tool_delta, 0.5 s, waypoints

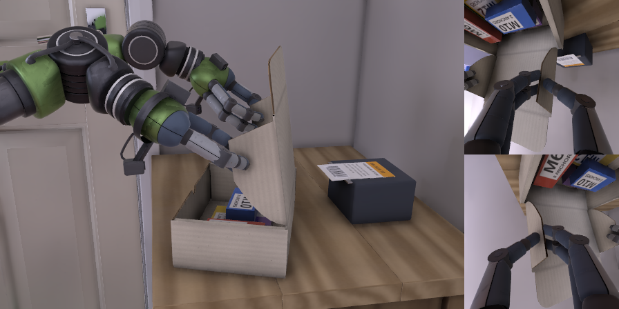R 7 212 595, 81 54 23, -27 0 96, 0, tips 0 -10 143, 12 7 147, -12 4 144. L 41 212 797, 68 54 -50, 59 0 81, 0, tips 0 10 143, 12 -8 147, -12 -4 143. Base. Camera 377, 0 33 95, 100 0 0

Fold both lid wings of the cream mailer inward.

R560517500498489498500t500514494i500474483m500493495 L560484500502489502500t500486494i500527483m500500499 B500500500
